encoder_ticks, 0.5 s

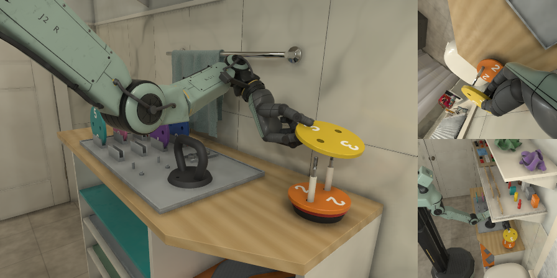R joints -23 40 65 -57 -105 -99, 706 17 185, 27 -96 3, 1 -3 -100, 5, tips 15 42 149, 23 66 150, 3 65 149, -13 51 67. Torso joints 579. Base. Camera 224 -427 345, 45 84 -29, 88 -47 1
1786,2504,2791,1398,858,924,5,15,42,149,23,66,150,3,65,149,-13,51,67,579,0,0,2048

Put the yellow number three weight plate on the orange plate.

1786,2495,2769,1408,856,913,0,16,79,132,26,43,140,6,49,140,-13,51,67,579,0,0,2048
